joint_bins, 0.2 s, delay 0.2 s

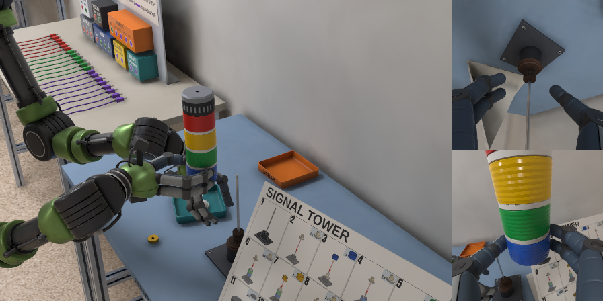R joints 25 4 121 84 -90 38, 596 -234 341, 93 36 -9, 36 -93 1, 49, tips 0 -33 145, 12 34 146, -12 34 146. L joints -36 19 92 -43 -84 -80, 623 -68 129, 46 -28 -84, 53 85 1, 60, tips 0 39 145, 12 -38 147, -12 -38 147. Torso joints 667. Base. Camera 653 -1173 923, -1 87 -50, 100 -1 -3

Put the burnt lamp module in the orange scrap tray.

128 128 128 128 128 128 70 128 128 128 128 128 128 128 128 128 128 128 126 128 129 129 121 128 128 128 128 128 128 128 128 128 128 128 128 128
